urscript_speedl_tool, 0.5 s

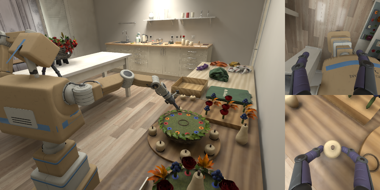R 253 613 1062, 61 79 10, 16 0 -99, 44, tips 0 -31 146, 0 30 146. L -639 333 1061, 0 100 0, 96 0 -28, 126, tips 0 75 146, 0 -74 147. Base. Camera 648, -2 42 91, 100 4 0

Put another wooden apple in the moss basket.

speedl(in_tool([-0.006, 0.019, -0.043, -0.13, 0.00, 0.17]), a=5) # right
rq_move(196) # right
set_thumb([0.000, 0.002, 0.000]) # right
set_index([0.000, -0.002, 0.000]) # right
speedl(in_tool([0.000, 0.000, 0.000, 0.00, 0.00, 0.00]), a=5) # left
rq_move(0) # left
set_thumb([0.000, 0.000, 0.000]) # left
set_index([0.000, 0.000, 0.000]) # left
set_base([0.000, 0.000, 0.000])
